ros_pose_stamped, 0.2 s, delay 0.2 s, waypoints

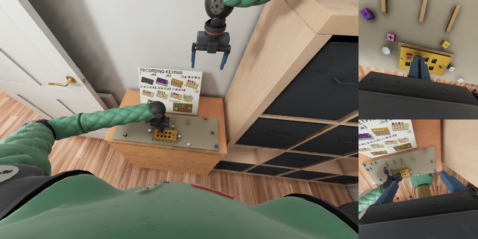R 637 -61 460, 0 0 -100, 0 -100 0, 110. L 527 158 60, 0 0 -100, -2 -100 0, 4. Camera 133 9 804, 54 5 -84, 10 -100 0
right_pose: {position: {x: 0.6373, y: -0.0609, z: 0.4604}, orientation: {x: 1.000, y: 0.000, z: -0.001, w: 0.001}}
right_gripper: {position: 0.1100}
left_pose: {position: {x: 0.5268, y: 0.1579, z: 0.0598}, orientation: {x: 1.000, y: -0.011, z: 0.000, w: 0.002}}
left_gripper: {position: 0.0037}

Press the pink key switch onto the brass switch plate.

right_pose: {position: {x: 0.6369, y: -0.0609, z: 0.4606}, orientation: {x: 1.000, y: 0.000, z: -0.001, w: 0.000}}
left_pose: {position: {x: 0.5258, y: 0.1582, z: 0.0575}, orientation: {x: 1.000, y: -0.011, z: 0.001, w: 0.003}}
left_gripper: {position: 0.0000}
